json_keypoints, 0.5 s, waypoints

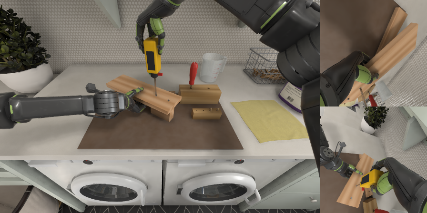R 552 31 289, 1 0 -100, 61 79 0, 34, tips 3 20 123, 24 66 124, 8 72 125, -11 43 56, -22 42 51. L 595 86 93, 86 -50 2, -12 -17 98, 12, tips 15 -32 125, 21 -61 125, 4 -58 124, -12 -55 120, -27 -56 109. Base. Head 0 41. Camera 110 1 438, 75 0 -66, 0 -100 0
{"right": {"points": [550.8, 31.4, 409.0, 535.3, 9.6, 289.0, 568.4, 52.3, 289.1], "thumb": [3.0, 20.0, 122.7], "index": [24.1, 66.4, 124.4], "middle": [7.9, 71.7, 125.0], "ring": [-10.6, 43.4, 56.2], "little": [-22.2, 41.6, 50.5]}, "left": {"points": [491.3, 146.9, 90.6, 593.0, 83.6, 108.5, 596.8, 89.0, 77.1], "thumb": [14.9, -32.3, 124.7], "index": [20.9, -60.6, 125.2], "middle": [4.2, -58.4, 124.3], "ring": [-12.1, -54.8, 120.1], "little": [-27.0, -55.6, 109.3]}, "base": [0.0, 0.0, 0.000], "head": [-0.001, 0.719]}

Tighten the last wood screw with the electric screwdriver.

{"right": {"points": [550.9, 31.1, 406.8, 540.0, 15.6, 286.7, 563.4, 45.8, 286.8], "thumb": [10.8, 57.0, 111.7], "index": [21.8, 50.5, 118.7], "middle": [5.4, 53.6, 118.7], "ring": [-10.7, 43.3, 56.0], "little": [-21.8, 41.7, 50.6]}, "left": {"points": [491.5, 146.8, 91.7, 593.9, 84.5, 104.0, 596.3, 87.9, 84.4], "thumb": [14.3, -56.3, 115.8], "index": [19.8, -37.5, 114.9], "middle": [4.6, -52.9, 121.6], "ring": [-12.2, -52.1, 119.5]}, "head": [-0.004, 0.719]}
